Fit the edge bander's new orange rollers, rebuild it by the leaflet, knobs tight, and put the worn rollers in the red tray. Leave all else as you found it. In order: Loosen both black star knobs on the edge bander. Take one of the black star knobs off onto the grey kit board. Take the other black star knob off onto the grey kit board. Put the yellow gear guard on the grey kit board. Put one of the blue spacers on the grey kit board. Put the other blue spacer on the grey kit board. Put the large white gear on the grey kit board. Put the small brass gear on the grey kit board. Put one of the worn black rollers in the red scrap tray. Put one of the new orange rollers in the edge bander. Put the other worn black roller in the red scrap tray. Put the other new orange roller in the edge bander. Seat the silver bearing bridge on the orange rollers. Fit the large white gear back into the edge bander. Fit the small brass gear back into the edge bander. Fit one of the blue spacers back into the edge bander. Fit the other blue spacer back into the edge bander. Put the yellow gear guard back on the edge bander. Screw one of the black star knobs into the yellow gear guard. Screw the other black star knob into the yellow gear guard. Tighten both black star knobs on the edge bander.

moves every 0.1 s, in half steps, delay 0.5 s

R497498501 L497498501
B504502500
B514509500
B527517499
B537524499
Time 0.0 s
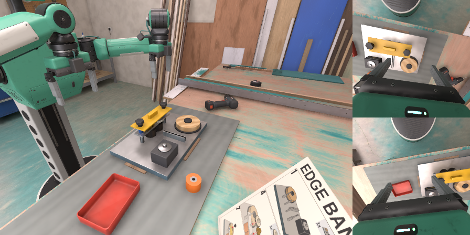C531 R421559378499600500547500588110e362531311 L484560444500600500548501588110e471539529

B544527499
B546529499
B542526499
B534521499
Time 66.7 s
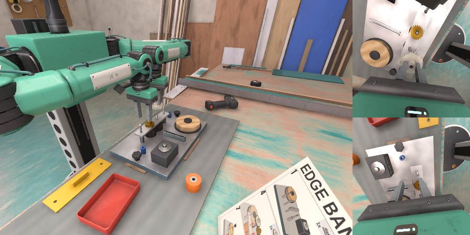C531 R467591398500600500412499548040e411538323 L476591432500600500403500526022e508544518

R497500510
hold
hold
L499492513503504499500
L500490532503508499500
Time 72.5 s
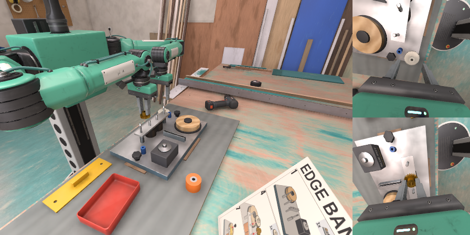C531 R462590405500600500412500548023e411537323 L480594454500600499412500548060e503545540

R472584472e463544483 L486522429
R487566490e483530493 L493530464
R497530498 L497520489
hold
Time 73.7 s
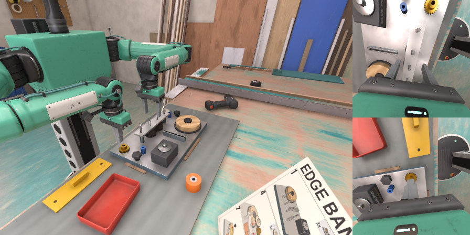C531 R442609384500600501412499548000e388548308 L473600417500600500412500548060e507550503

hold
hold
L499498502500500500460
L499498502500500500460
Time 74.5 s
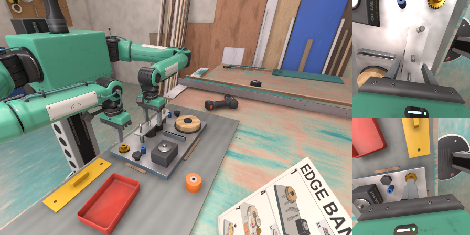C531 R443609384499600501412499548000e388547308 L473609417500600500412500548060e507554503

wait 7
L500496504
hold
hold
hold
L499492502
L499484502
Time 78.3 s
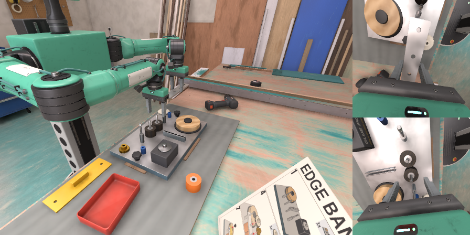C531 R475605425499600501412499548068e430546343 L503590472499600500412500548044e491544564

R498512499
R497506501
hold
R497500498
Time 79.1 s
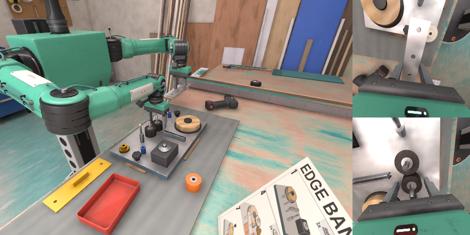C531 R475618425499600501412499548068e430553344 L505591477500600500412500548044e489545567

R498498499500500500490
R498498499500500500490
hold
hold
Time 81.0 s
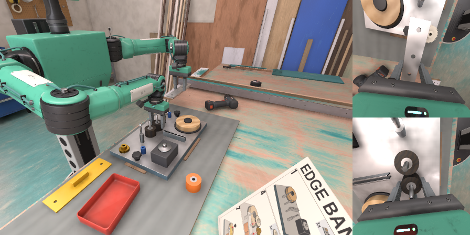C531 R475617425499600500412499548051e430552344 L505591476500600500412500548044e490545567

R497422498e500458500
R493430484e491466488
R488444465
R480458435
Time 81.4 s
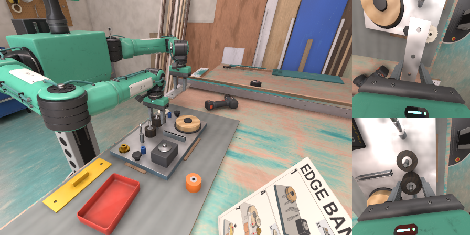C531 R475609425500600500412499548051e430546343 L505591476500600500412500548044e490545567

R472470412500498500500
R467482398500496500500
R465490397500496500500e427494427
R465494397500496500500
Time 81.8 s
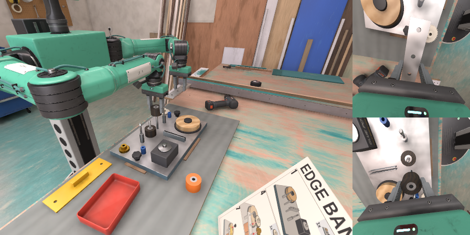C531 R474593422500600500412500548051e428539340 L505591476500600500412500548044e490545567

R466494395499496502500
R466498395499496502500
R466498395500496500500
R466498395500496500500
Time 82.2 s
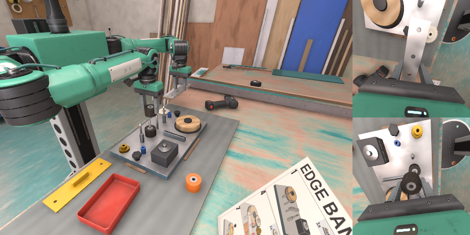C531 R470590404500600501411500547051e414537325 L505591476500600500412500548044e490545567

R466498395e419500460
R466498395500496500500e417500464
R466498395498496499500e419502469
R466498395498496499500e422502475
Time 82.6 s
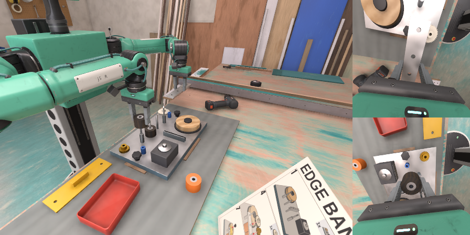C531 R463589383500600501410499544051e397538313 L505591476500600500412500548044e490545567

R466502395499496502500 Le503502495
R468504396500496500500e431510483
R469518399e438518487
R468544408500498500500e443524490
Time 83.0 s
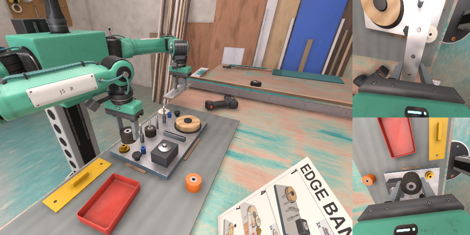C531 R457589361500600501409499541051e379539305 L505591476500600500412500548044e489544567

R473556419500496500500e455522495
R482564443498496499500e471522497
R490564466498496499500
R495552485
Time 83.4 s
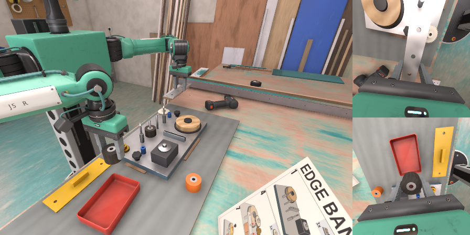C531 R450590339500600501408499539051e363541301 L505591476500600500412500548044e489544567

R496538495
R497522501
R497512501
R499504502
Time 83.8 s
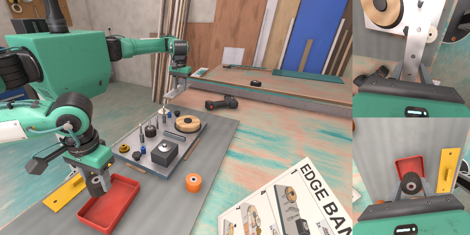C531 R446603324500600501407499536051e355545300 L505591476500600500412500548044e490544567

hold
hold
hold
hold
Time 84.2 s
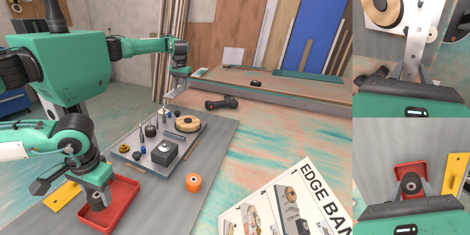C531 R446610322500600501407500536051e355547300 L505591476500600500412500548044e490544567

hold
R498496503
R500496504
hold
R499498502
hold
R497502501
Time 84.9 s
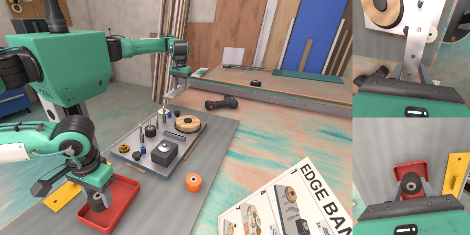C531 R446611323500600501407499536051e355547300 L505591476500600500412500548044e490544567

R496520502
R496538502500502500500
R496544502
R497538501
R499530502
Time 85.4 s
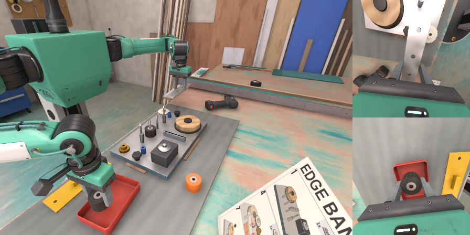C531 R446611323500600501407499536051e355548300 L505591476500600500412500548044e490544567

R499522502
R497514501
R498508499
R498504499
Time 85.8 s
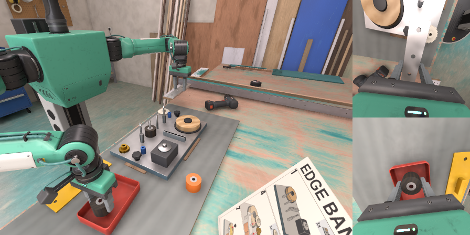C531 R446620323500600501407499536051e356551300 L505591476500600500412500548044e490544567

R497502501500500500515
R497500501500500500513
hold
hold
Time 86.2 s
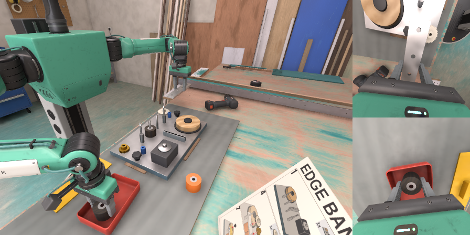C531 R446623323500600501407499536051e356552300 L505591476500600500412500548044e490544567

hold
hold
R499490502
R499480502e507486500
R499466502
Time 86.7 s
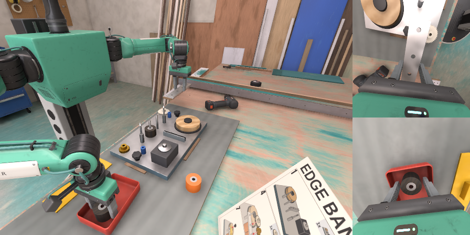C531 R446624323500600501407499537064e356553300 L505591476500600500412500548044e490544567

R501456503498500499504
R517454507500502500500
R536460514500504500500
R565470524500504500500
R584478530500504500500
R596488535500506500500 L499498502
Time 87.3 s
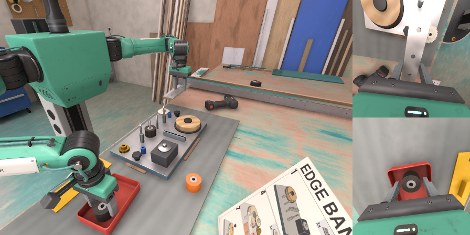C531 R446619323500600501407499537066e356549300 L505591476500600500412500548044e490544567

R597494536500506500500
R597496536500504500500e602502536
R597496536498504499500e599500541
R597498536498506499500e597500547
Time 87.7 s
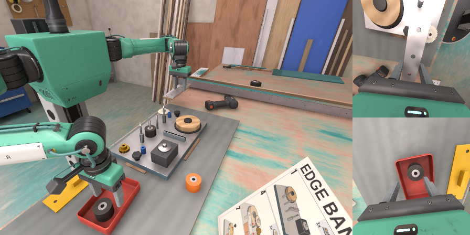C531 R456612327500600501408499539068e368548302 L505591476500600500412500548044e490544567

R597500536e598502554
R598498534499504497500e595500560
R597500533499506497500
R584502530499506497500
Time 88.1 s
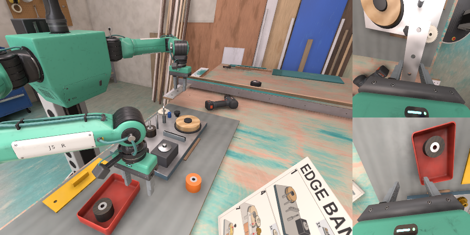C531 R476611334499600501409498542068e389549309 L505591476500600500412500548044e490544567

R568506526498504499500
R548510516
R532512509499502497500
R513512501
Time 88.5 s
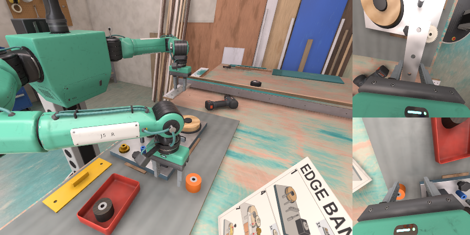C531 R500611342499600501411499546068e409549321 L505591476500600500412500548044e489544567

R503512499
R497508498
R496504500
hold
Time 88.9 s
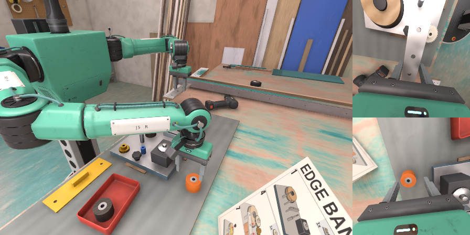C531 R511613346499600500412499548068e420551331 L505592476500600500412500548044e489544567

hold
hold
hold
hold
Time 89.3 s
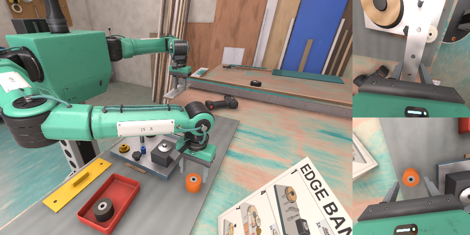C531 R512616347500600500412500548068e420552332 L505591476500600500412500548044e489544567

R497498498
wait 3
R498506499
R499514497
R498524499
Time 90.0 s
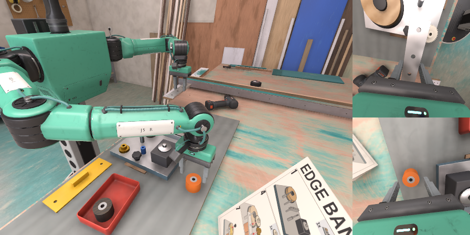C531 R512616346500600500412500548068e420552331 L505591476500600500412500548044e489544567

R498530499
R497530498
R496524500
R497514501
R497508501
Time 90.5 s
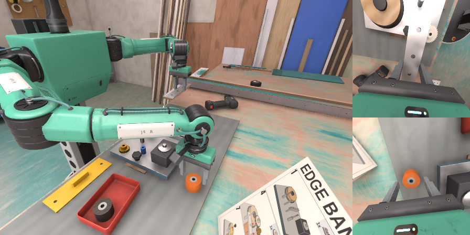C531 R512619346500600500412499548068e420553332 L505591476500600500412500548044e489544567

hold
R498502499
R498500499500500500460
R497498501500500500460
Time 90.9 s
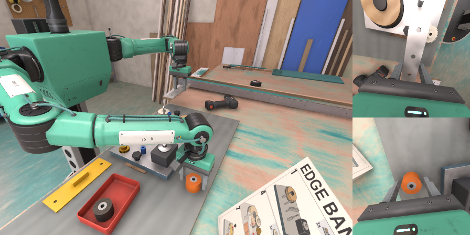C531 R512624346500600500412499548068e420556333 L505591476500600500412500548044e489544567

R496498500500500500460
R497498498500500500490
R497498498500500500490
R497498501500500500490
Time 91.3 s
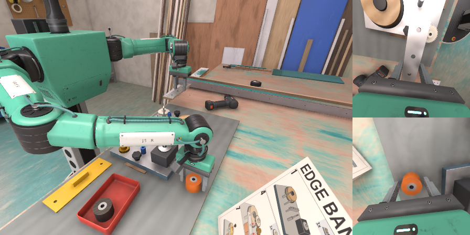C531 R513625346500600500412500548055e421557333 L505591476500600500412500548044e489544567

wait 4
R497488501
R496476500e506484501
R497460498
R497446501
R493428508
